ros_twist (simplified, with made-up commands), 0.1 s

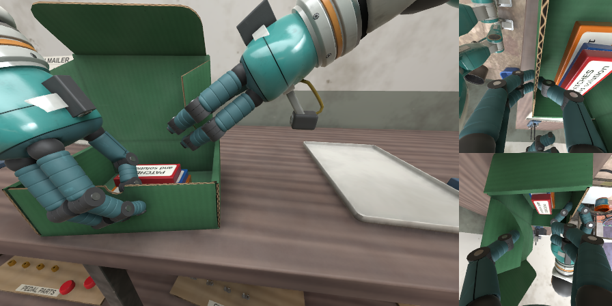R 405 46 135, 25 79 -56, -97 19 -17, 51, tips 0 -35 145, 12 33 147, -12 33 147. L 340 120 51, 3 -41 -91, 100 6 0, 0, tips 0 6 144, 12 -7 146, -12 -7 146. Base. Head 0 25. Camera 197 0 183, 91 0 -42, 0 -100 0

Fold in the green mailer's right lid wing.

right_twist: {linear: {x: 0.100, y: 0.090, z: 0.002}, angular: {x: 0.00, y: 0.00, z: 0.00}}
right_gripper: {position: 0.048}
right_thumb: {thumb_x: 0.000, thumb_y: 0.009, thumb_z: 0.002}
right_index: {index_x: 0.000, index_y: 0.000, index_z: 0.000}
right_middle: {middle_x: 0.000, middle_y: 0.000, middle_z: 0.000}
left_twist: {linear: {x: 0.000, y: 0.000, z: 0.000}, angular: {x: 0.00, y: 0.00, z: 0.00}}
left_gripper: {position: 0.000}
left_thumb: {thumb_x: 0.000, thumb_y: 0.000, thumb_z: 0.000}
left_index: {index_x: 0.000, index_y: 0.000, index_z: 0.000}
left_middle: {middle_x: 0.000, middle_y: 0.000, middle_z: 0.000}
cmd_vel: {linear: {x: 0.000, y: 0.000}, angular: {z: 0.00}}
head: {pan: 0.00, tilt: 0.00}
